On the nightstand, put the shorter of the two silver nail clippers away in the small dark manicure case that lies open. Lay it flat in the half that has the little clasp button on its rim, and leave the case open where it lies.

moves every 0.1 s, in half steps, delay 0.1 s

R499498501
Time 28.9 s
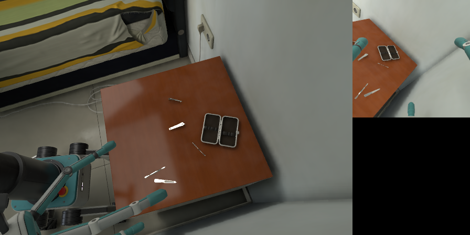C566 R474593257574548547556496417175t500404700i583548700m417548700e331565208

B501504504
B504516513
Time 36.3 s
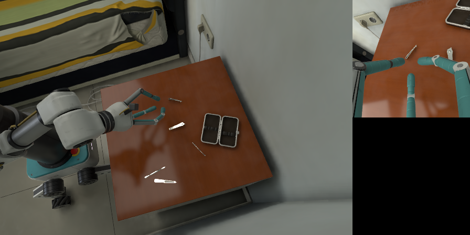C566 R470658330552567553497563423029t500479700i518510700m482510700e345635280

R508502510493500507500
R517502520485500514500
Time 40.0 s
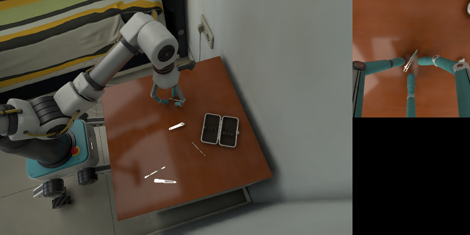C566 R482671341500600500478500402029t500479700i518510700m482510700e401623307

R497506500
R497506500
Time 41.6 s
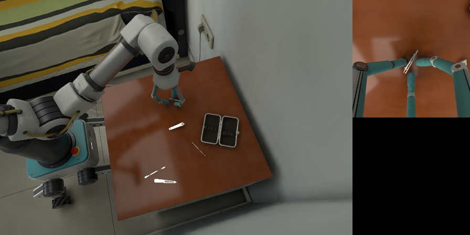C566 R482672341500600500478500402021t500483700i514508699m485509699e401623306

Rt500505500i496498500m504497500
Rt500505500i496498500m504497500
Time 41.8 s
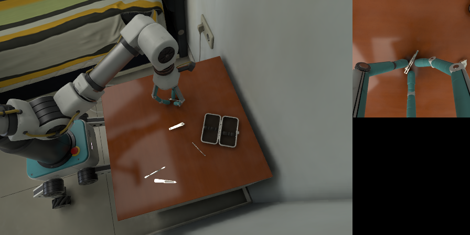C566 R482672341500600500478500402015t500487700i512507699m487507699e401623306

R499500501t500505500i496498500m504497500
Rt500500499i495497500m500499500
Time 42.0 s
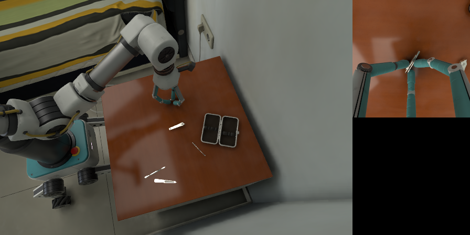C566 R482672341500600500478500402011t500489700i510506700m489506700e401623306

Rt500504498i495497498m505497498
Rt500508497i492494496m509494496
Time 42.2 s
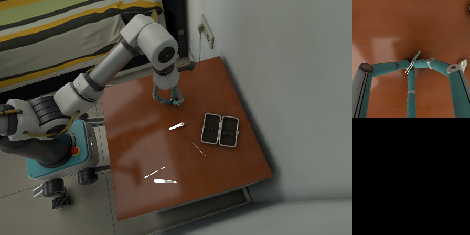C566 R482672341500600500478500402009t500490700i509506700m490506700e401623307

Ri494495496
R497500500m505495498
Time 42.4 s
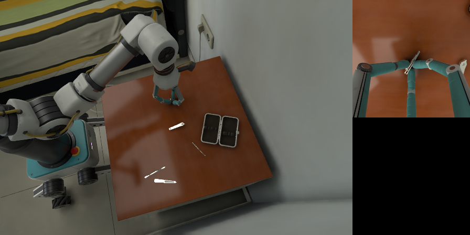C566 R482672341500600500478500402006t500490699i507505699m492505699e401623307

Ri496495498m503496499
Rm502495499
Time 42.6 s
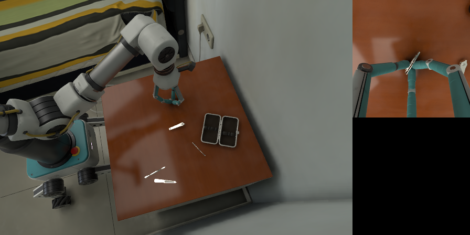C566 R482672341500600500478500402004t500490699i506505698m494505698e401623306

Ri496494498
hold
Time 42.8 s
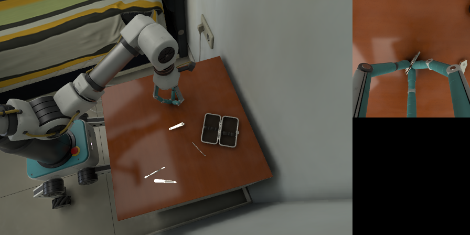C566 R482672341500600500478500402005t500490699i506505698m494505699e401623306

R499498501
R500492500
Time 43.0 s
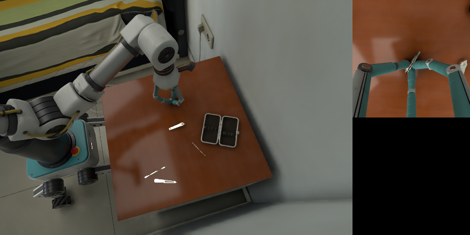C566 R482672341500600500478500402005t500490699i506505698m494505699e401623306

R501482499
R510472492500494500500i497493498
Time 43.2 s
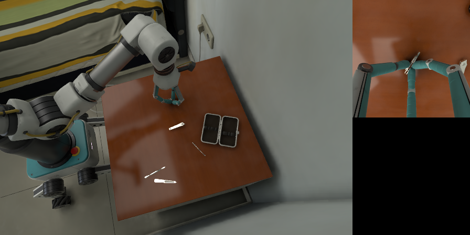C566 R482672341500600500478500402005t500490699i506505698m493505699e401623307

R518464489500488500500
R530464484500474500500
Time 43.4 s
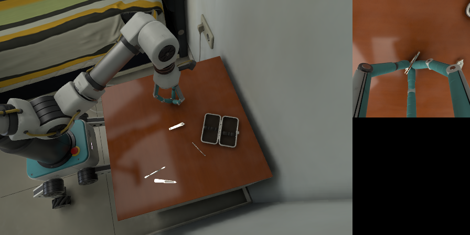C566 R483669340500600500480500402005t500490699i507504698m494505699e402623307

R536466481500462500500i497494498m501494498
R541472478500450500500
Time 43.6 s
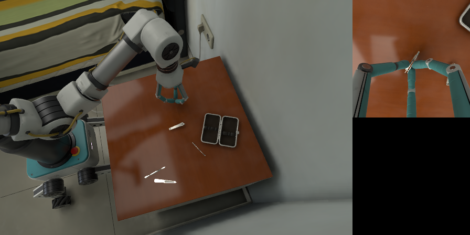C566 R485666339500600500488500401005t500490699i507504698m494505699e405622306

R546476476500442500500
R548480473500436500500
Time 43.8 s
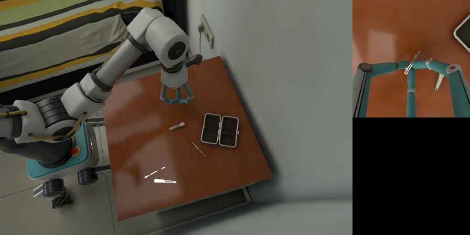C566 R489664337500600500503500400005t500490700i507504698m493504698e409621304

R548484473500432500500i498494498m500495499e561480450
R550486472500430500500
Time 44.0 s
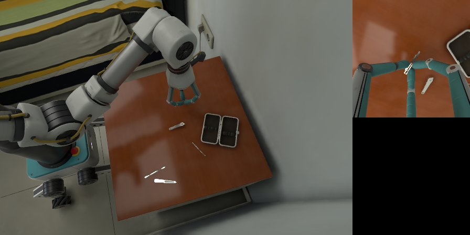C566 R494663334500600500523500403005t500490700i507504698m493504698e414619300

R550488475501430499500
R550490475503430500500i494496498m506497498
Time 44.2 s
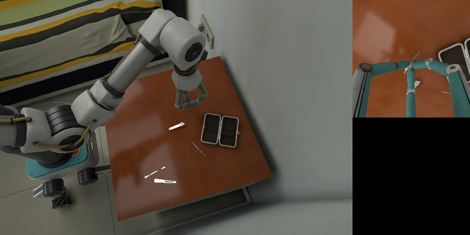C566 R498662332500600499543500410005t500490700i507504698m493504698e419617296

R547490475503430500500
R548492473500430500500
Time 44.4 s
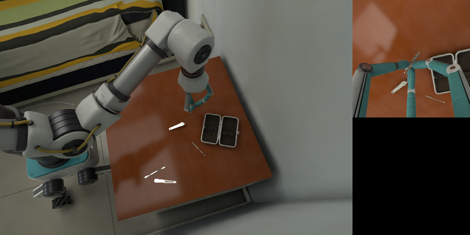C566 R503661330500600500561500421004t500490700i506504698m494505698e423615292

R547494475500430500500
R547496475501430499500m504495498
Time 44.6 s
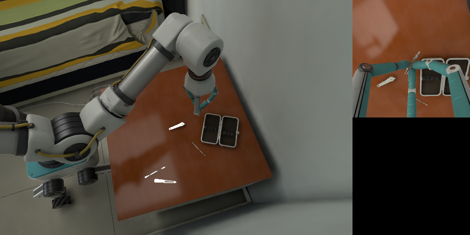C566 R507661327499600500577500436004t500490699i506505698m494505698e428613288

R547498475501430499500
R547500475501430499500
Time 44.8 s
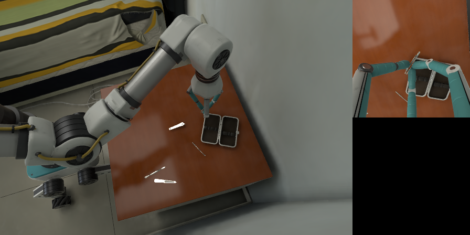C566 R512661325499600500589501454004t500490699i506505698m494505698e432610285

R548500473500428500500
R547502475500428500500
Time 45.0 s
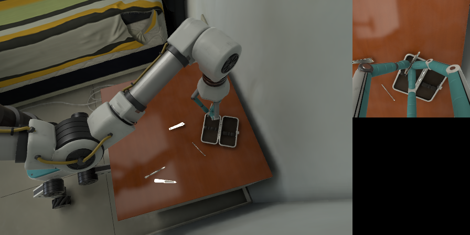C566 R516661323500600500597500474004t500490699i506505698m494505698e435607282

R547504475500430500500
R544506475501434499500
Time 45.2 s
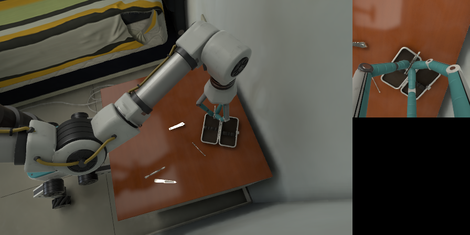C566 R520662320499600500600501496004t500490699i506505698m494505698e439603280

R543508477501440499500i495494497m503494498
R539510478501448499500
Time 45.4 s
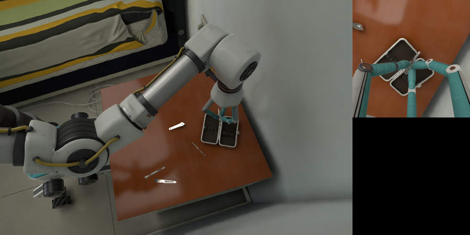C566 R524662318499600500599501516004t500490699i506505698m494505698e442600279

R534512480500454500500
R528516484500466500500i495496498m505496498
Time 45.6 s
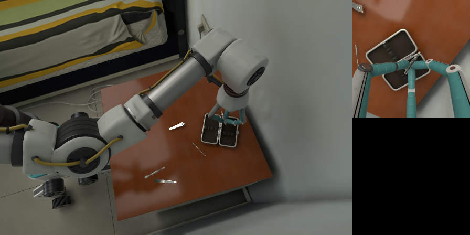C566 R528664316499600500595501531004t500490700i506505698m494504698e444597278

R521522489499476499500
R511518494
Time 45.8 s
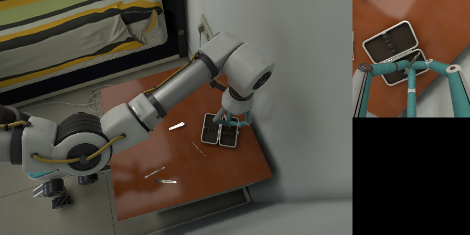C566 R531665315499600500591501540004t500490699i506505698m494505698e446594279

hold
hold
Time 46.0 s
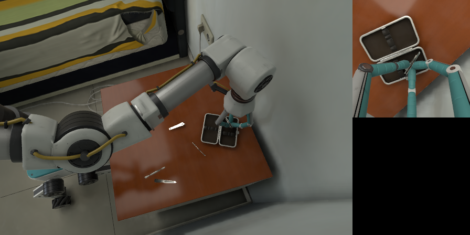C566 R532667314499600500590501544004t500490699i506505698m494505698e447592280

R497498500
hold
hold
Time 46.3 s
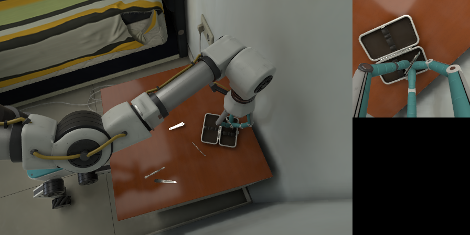C566 R532668314500600500590501544004t500490699i506505698m494505698e447592280

R496498499
R494500497
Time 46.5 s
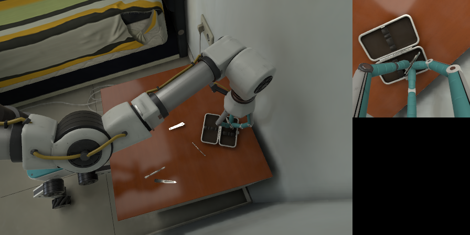C566 R532668314500600500590501543004t500490699i506505698m494505698e447592280

R494500495501500499500
R494502495
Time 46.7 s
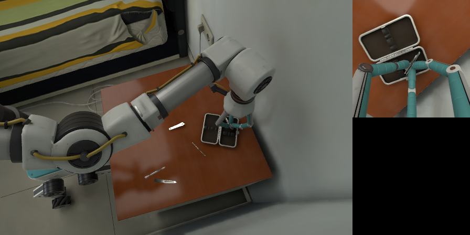C566 R532668314500600500590500543004t500490699i506505698m494505698e446593280

R494502495
R496504499500502500500
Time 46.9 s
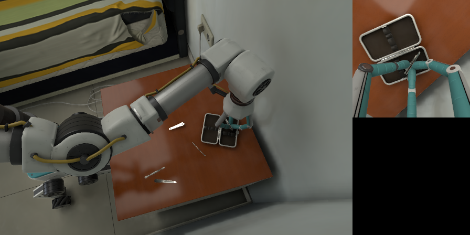C566 R532669313500600500590500543004t500490699i506505698m494505698e446594279

R497506500
R496506502
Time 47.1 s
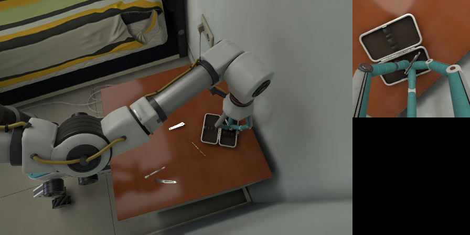C566 R532669313500600500590500543004t500490699i506505698m494505698e446594278

R496506502
R496506502
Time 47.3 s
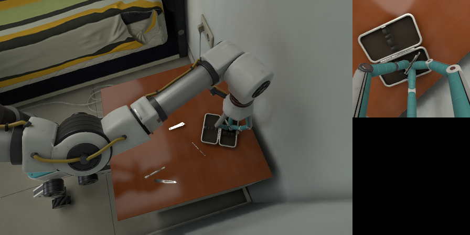C566 R532670313500600500590500543004t500490699i506505698m494505698e446594279

R497508500
R497508500
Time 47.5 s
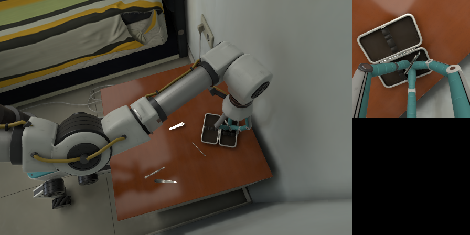C566 R531671313500600500590500543004t500490699i506505698m494505698e446594279

R497496500
hold
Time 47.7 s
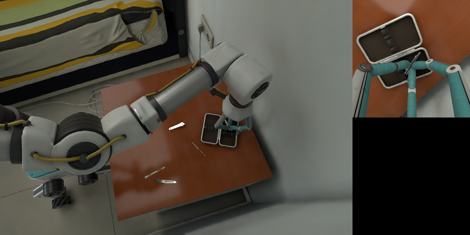C566 R532671313500600500590500543004t500491699i506505698m494505698e446594279

Ri495494498m504495498
hold
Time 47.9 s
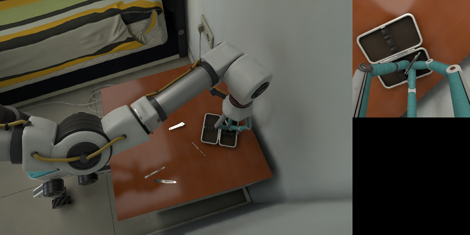C566 R532671313500600500590500543004t500491699i506505698m494505698e446594279

hold
hold
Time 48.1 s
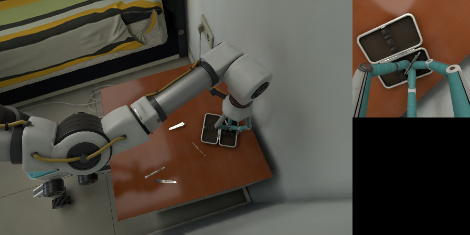C566 R532671313500600500590500543004t500490699i506505699m494505698e446594279

Rt500506498i495496498m504496499
Rt500503499i498498499m502498499
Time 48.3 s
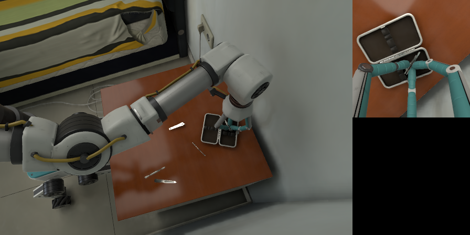C566 R532671313500600500590500543004t500490699i506505699m494505698e446594279

Rt500499500i501500500m499500500
Ri501500500
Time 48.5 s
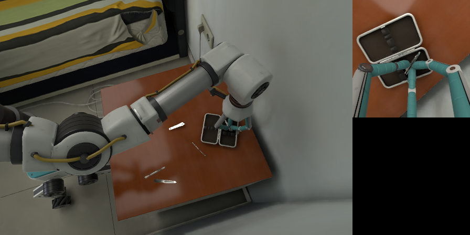C566 R532671313500600500590500543005t500490699i506505699m494505698e446594279

Rt500498500i502501500m498501500
Rt500498500i502501500m498501500
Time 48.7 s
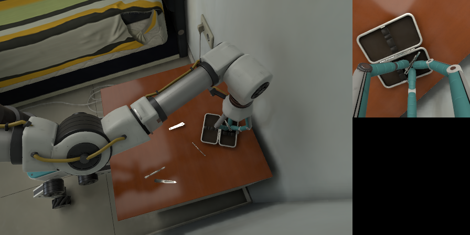C566 R532671313500600500590500543007t500489700i507506699m493506698e446594279

Rt500498500i502501500m497501500
Rt500498500m499501500
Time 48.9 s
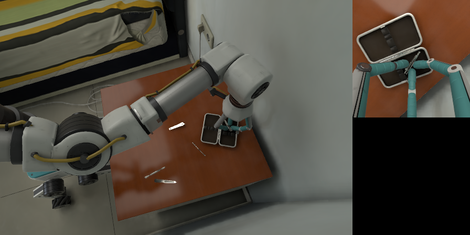C566 R532671313500600500590500543009t500487699i508507699m492507698e446594279

hold
R497494500i501500500
R497488500
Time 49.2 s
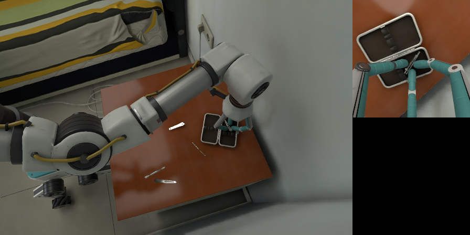C566 R532671313500600500590500543012t500486699i509507699m491507698e446594279

R497482500i502500500m499500500
R494478500m498500501
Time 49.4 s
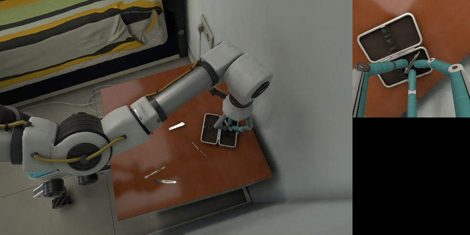C566 R532670313500600500590500543012t500486699i510507699m491507698e446594279

R487480499500502500500i502500500m497500501
R480484498500504500500
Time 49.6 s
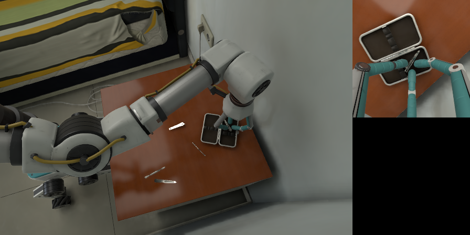C566 R531668313500600500590500543013t500486699i511507699m490507699e446594279

R480490498500504500500
R487494499m499500500
